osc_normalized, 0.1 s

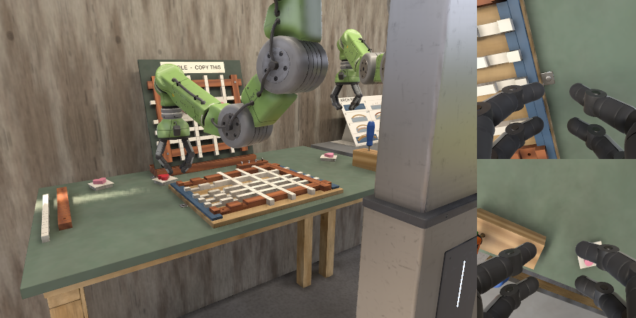R 498 -448 1100, 0 1 -100, 90 44 1, 35, tips 18 -25 146, 18 25 146, -18 25 146, -18 -26 146. L 467 300 968, 0 0 -100, 21 98 0, 22, tips 18 19 146, 18 -19 146, -18 -20 146, -18 19 146. Base. Camera -408 579 1210, 85 -48 -24, -50 -87 -3

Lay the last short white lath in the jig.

[0.002, 0.008, 0.002, 0.000, 0.000, 0.000, 0.45, 0.000, 0.000, 0.000, 0.000, 0.000, 0.000, 0.000, 0.000, 0.000, 0.000, 0.000, 0.000, 0.001, 0.007, -0.002, 0.000, 0.000, 0.000, 0.65, 0.000, 0.000, 0.000, 0.000, 0.000, 0.000, 0.000, 0.000, 0.000, 0.000, 0.000, 0.000, 0.070, 0.092, -0.002]
